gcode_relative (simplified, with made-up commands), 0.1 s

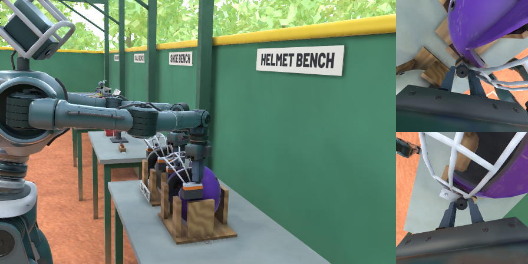R 593 -95 239, 2 -1 -100, 74 67 1, 29. L 589 134 237, 0 -1 -100, -83 -56 0, 32. Base. Camera 148 -1361 640, 32 93 -18, 95 -32 3

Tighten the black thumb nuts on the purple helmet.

T1 G91 G1 X0.0 Y-0.1 Z0.0 A0.5 B-0.1 C-10.5 S21.4
T2 G91 G1 X-0.2 Y-0.5 Z0.1 A0.0 B0.0 C-10.0 S21.8
